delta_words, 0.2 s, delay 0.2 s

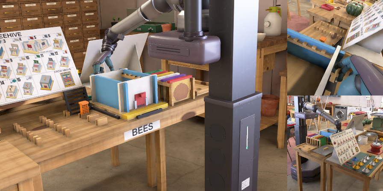R -195 388 1657, 23 94 -26, -76 0 -65, 60, tips 15 1 126, 19 93 127, 5 58 111, -10 40 66, -22 39 60. Base. Camera 501, -1 28 96, 100 5 0

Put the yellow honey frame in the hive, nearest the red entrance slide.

R open 36t500486497i505513497m501548515r500500500l500500499 B500500500
